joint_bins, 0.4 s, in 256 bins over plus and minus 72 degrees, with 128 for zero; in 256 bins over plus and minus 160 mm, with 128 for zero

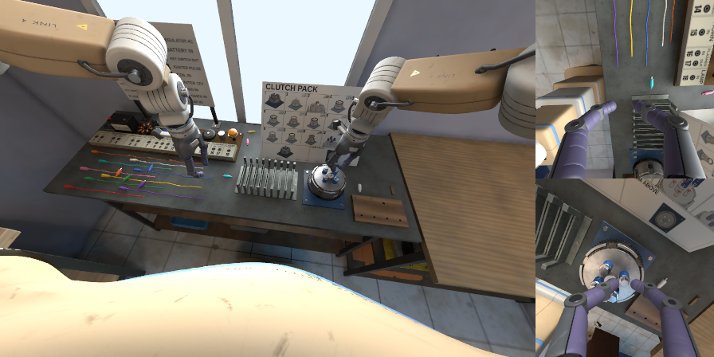R joints 101 5 -131 67 -55 24 -145, 480 -177 930, 1 0 -100, 50 -87 0, 16, tips 0 -16 146, 0 16 146. L joints 109 33 -115 110 -71 10 -15, 373 249 992, 0 0 -100, 100 0 0, 23, tips 0 20 146, 0 -20 147. Torso joints 571. Base. Head 8 57. Camera 88 11 1427, 53 8 -84, 14 -99 0

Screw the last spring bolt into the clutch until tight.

127 127 127 126 129 130 125 13 128 132 128 128 125 128 128 128 128 128 128 128 128 48 128 128 128 128 128 128 128 128 128 128 128 128
